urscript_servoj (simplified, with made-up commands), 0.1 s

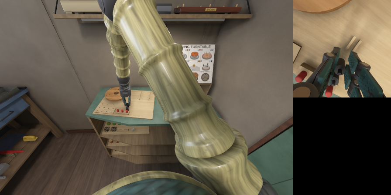R joints 137 -9 -4 102 17 -36 7, 757 -185 54, 0 1 -100, -31 -95 -1, 20. Torso joints 634. Camera 127 -40 613, 69 -36 -63, -46 -89 0
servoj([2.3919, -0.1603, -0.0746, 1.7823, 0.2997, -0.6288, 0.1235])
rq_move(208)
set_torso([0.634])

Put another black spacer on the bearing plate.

servoj([2.4204, -0.1533, -0.0805, 1.7929, 0.2921, -0.6489, 0.1188])
rq_move(254)
